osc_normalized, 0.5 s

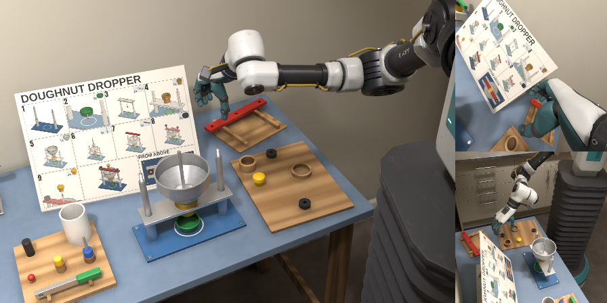R 429 -503 205, 3 1 -100, 61 -79 2, 68, tips 15 5 124, 21 88 126, 4 88 125, -12 89 122, -28 90 109. Base. Camera 447 650 1000, -3 -78 -63, -99 8 -5

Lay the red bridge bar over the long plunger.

[-0.267, -0.573, -0.309, 0.000, 0.024, -0.111, -0.41, 0.000, 0.000, 0.000, 0.000, 0.000, 0.000, 0.000, 0.000, 0.000, 0.000, 0.000, 0.000, 0.000, 0.000, 0.000, 0.000, 0.000, 0.000]
